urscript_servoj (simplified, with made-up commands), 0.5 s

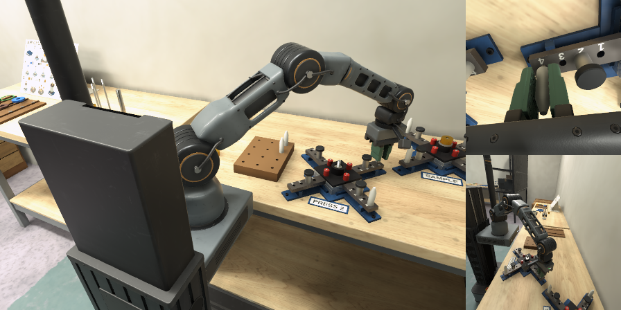R joints 44 52 67 0 62 96, 479 -400 930, -1 0 -100, -65 76 1, 15. Torso joints 515. Base. Camera -430 -374 1465, 74 40 -54, 45 -89 -5
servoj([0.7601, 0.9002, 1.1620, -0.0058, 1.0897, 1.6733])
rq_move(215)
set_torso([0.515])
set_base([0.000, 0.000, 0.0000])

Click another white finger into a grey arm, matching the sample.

servoj([0.7602, 0.9103, 1.1645, -0.0058, 1.0773, 1.6732])
rq_move(231)
set_base([0.000, 0.000, 0.0002])
